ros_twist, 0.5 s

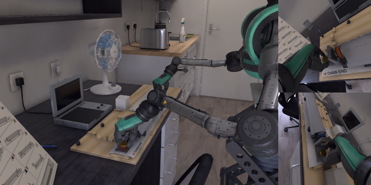R 509 -224 43, 4 6 -100, 57 82 8, 10, tips 14 30 124, 15 66 125, 7 44 65, -10 41 58, -22 41 52. L 500 299 41, 7 3 -100, -96 -26 -7, 7, tips 15 -34 124, 14 -70 125, 7 -43 68, -10 -40 61, -21 -40 55. Base. Camera 183 1004 511, 33 -89 -33, -94 -35 0

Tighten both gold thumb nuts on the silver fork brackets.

right_twist: {linear: {x: 0.001, y: 0.004, z: 0.003}, angular: {x: -0.02, y: -0.03, z: -1.48}}
right_gripper: {position: 0.000}
right_thumb: {thumb_x: 0.003, thumb_y: 0.000, thumb_z: 0.001}
right_index: {index_x: 0.000, index_y: 0.000, index_z: 0.000}
right_middle: {middle_x: 0.000, middle_y: 0.002, middle_z: -0.004}
right_ring: {ring_x: -0.002, ring_y: 0.004, ring_z: -0.002}
right_little: {little_x: 0.000, little_y: 0.001, little_z: -0.002}
left_twist: {linear: {x: 0.001, y: 0.003, z: 0.001}, angular: {x: -0.03, y: 0.00, z: -1.55}}
left_gripper: {position: 0.000}
left_thumb: {thumb_x: 0.001, thumb_y: -0.003, thumb_z: -0.001}
left_index: {index_x: 0.000, index_y: 0.000, index_z: 0.000}
left_middle: {middle_x: 0.000, middle_y: 0.000, middle_z: -0.005}
left_ring: {ring_x: 0.000, ring_y: -0.002, ring_z: -0.005}
left_little: {little_x: -0.001, little_y: -0.003, little_z: -0.006}
cmd_vel: {linear: {x: 0.000, y: 0.000}, angular: {z: 0.000}}
